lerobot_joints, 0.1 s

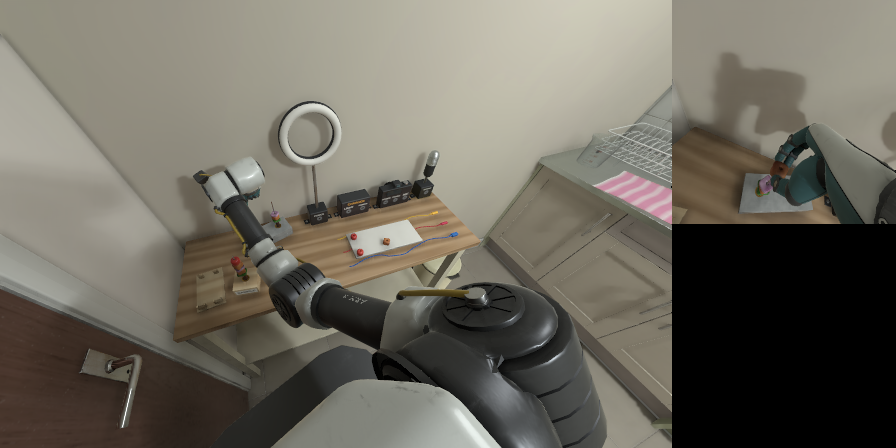R joints 44 -13 69 -15 -74 30, 670 -115 193, 9 24 -97, 94 -35 0, 17, tips 16 30 124, 24 62 125, 6 62 125, -10 43 56, -22 42 51. Torso joints 455. Base. Head -36 47. Camera 57 -49 697, 55 -40 -74, -59 -81 0
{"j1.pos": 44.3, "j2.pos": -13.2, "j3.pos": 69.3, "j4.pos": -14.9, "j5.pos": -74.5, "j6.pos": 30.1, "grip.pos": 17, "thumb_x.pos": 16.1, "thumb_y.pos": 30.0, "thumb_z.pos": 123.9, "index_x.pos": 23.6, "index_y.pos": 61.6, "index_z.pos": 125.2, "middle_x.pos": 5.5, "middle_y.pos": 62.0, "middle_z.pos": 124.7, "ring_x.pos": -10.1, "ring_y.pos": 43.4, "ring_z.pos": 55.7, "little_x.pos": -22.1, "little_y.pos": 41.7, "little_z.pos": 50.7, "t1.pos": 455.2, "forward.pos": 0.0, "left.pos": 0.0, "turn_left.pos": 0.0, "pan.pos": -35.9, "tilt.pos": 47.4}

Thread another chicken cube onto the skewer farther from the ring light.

{"j1.pos": 43.6, "j2.pos": -13.3, "j3.pos": 69.2, "j4.pos": -15.1, "j5.pos": -73.7, "j6.pos": 30.2, "grip.pos": 2, "thumb_x.pos": 18.1, "thumb_y.pos": 54.0, "thumb_z.pos": 114.9, "index_x.pos": 21.6, "index_y.pos": 47.6, "index_z.pos": 120.2, "middle_x.pos": 6.0, "middle_y.pos": 51.4, "middle_z.pos": 119.9, "ring_x.pos": -10.2, "ring_y.pos": 43.7, "ring_z.pos": 55.6, "little_x.pos": -21.7, "little_y.pos": 41.7, "little_z.pos": 50.6, "t1.pos": 455.2, "forward.pos": 0.0, "left.pos": 0.0, "turn_left.pos": 0.0, "pan.pos": -35.8, "tilt.pos": 47.4}
